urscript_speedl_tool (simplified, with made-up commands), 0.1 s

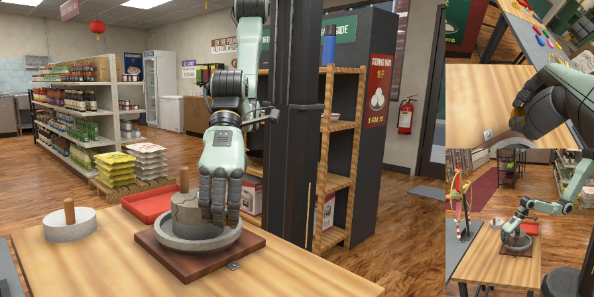R 15 244 548, 0 100 1, -14 1 -99, 18, tips 20 37 148, 27 73 150, 4 75 150, -16 68 145. Camera 371, 0 21 98, 100 0 0

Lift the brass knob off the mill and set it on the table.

speedl(in_tool([0.090, 0.091, 0.160, 0.03, 0.04, 0.54]), a=5)
rq_move(247)
set_thumb([0.000, 0.000, 0.000])
set_index([0.000, 0.000, 0.000])
set_middle([0.000, 0.000, 0.000])
set_ring([0.000, 0.000, 0.000])
